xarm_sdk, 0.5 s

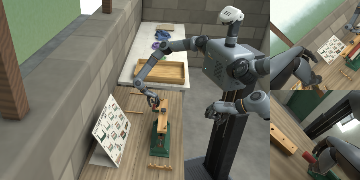R 407 -260 111, -5 25 -97, -90 41 15, 32, tips 17 23 124, 26 72 124, 6 71 125, -13 42 62. L 408 435 512, 22 -19 -96, -74 60 -29, 26, tips 16 -18 124, 26 -75 125, 6 -44 75, -13 -40 67. Base. Camera 1028 1175 1225, -26 -80 -53, -95 30 2
right.set_servo_cartesian([407.0, -259.6, 111.0, 171.1, 12.0, -116.3])
right.set_gripper_position(282)
right.move_thumb(17.2, 23.3, 123.9)
right.move_index(25.9, 72.5, 124.5)
right.move_middle(5.6, 70.9, 124.8)
right.move_ring(-13.3, 41.6, 61.8)
left.set_servo_cartesian([407.5, 434.5, 511.6, -163.2, -0.3, -129.0])
left.set_gripper_position(226)
left.move_thumb(16.4, -17.7, 123.9)
left.move_index(26.1, -75.5, 124.7)
left.move_middle(5.6, -44.0, 74.6)
left.move_ring(-13.1, -40.3, 66.6)
base.move(0.0, 0.0, 0.0)

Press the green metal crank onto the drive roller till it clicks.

right.set_servo_cartesian([407.0, -259.7, 120.7, 171.1, 12.0, -116.3])
right.set_gripper_position(307)
right.move_thumb(17.1, 21.6, 124.1)
right.move_index(25.6, 71.9, 124.4)
right.move_middle(5.6, 72.0, 125.1)
right.move_ring(-13.2, 40.5, 66.5)
left.set_servo_cartesian([407.6, 434.5, 511.6, -163.2, -0.3, -129.0])
left.set_gripper_position(225)
left.move_thumb(16.3, -17.6, 123.8)
left.move_index(25.9, -75.4, 124.5)
left.move_middle(5.6, -44.0, 74.7)
left.move_ring(-13.3, -40.2, 66.7)
